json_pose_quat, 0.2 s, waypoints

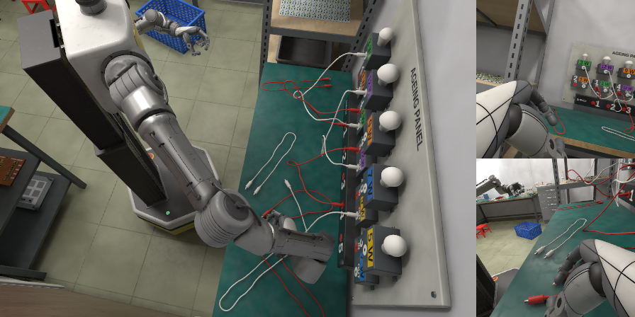R 301 -589 845, -52 42 -74, 64 77 0, 10, tips 17 32 122, 18 70 123, 7 47 80, -11 43 71. L 360 186 940, 17 -84 -52, -90 8 -42, 11, tips 17 -32 122, 18 -70 124, 7 -47 80, -11 -44 71. Base. Camera 142 -787 1868, 15 42 -90, 92 -38 -2
{"right": {"position": [0.301, -0.589, 0.845], "rotation": [0.338, -0.316, -0.878, -0.120], "gripper": 0.010, "thumb": [0.017, 0.032, 0.122], "index": [0.018, 0.070, 0.123], "middle": [0.007, 0.047, 0.080], "ring": [-0.011, 0.043, 0.071]}, "left": {"position": [0.360, 0.186, 0.940], "rotation": [0.202, 0.510, -0.707, 0.447], "gripper": 0.011, "thumb": [0.017, -0.032, 0.122], "index": [0.018, -0.070, 0.124], "middle": [0.007, -0.047, 0.080], "ring": [-0.011, -0.044, 0.071]}, "base": [0.000, 0.000, 0.000]}

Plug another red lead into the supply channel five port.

{"right": {"position": [0.290, -0.580, 0.838], "rotation": [0.342, -0.290, -0.887, -0.110], "thumb": [0.016, 0.032, 0.122], "index": [0.018, 0.069, 0.123], "middle": [0.006, 0.047, 0.080]}, "left": {"rotation": [0.202, 0.511, -0.706, 0.446], "thumb": [0.016, -0.032, 0.122], "index": [0.018, -0.070, 0.123]}}
